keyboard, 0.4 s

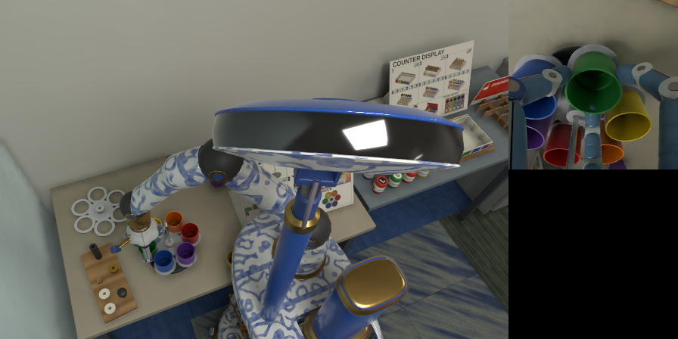R -242 1199 541, 0 100 1, -27 -1 96, 50, tips 0 -33 147, 29 16 146, -29 16 146. Base. Camera 1298, 6 82 57, 100 -7 0

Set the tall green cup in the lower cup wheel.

> r4 e1 z5 thumb 0 -7 1 index 6 5 2 middle -9 5 2
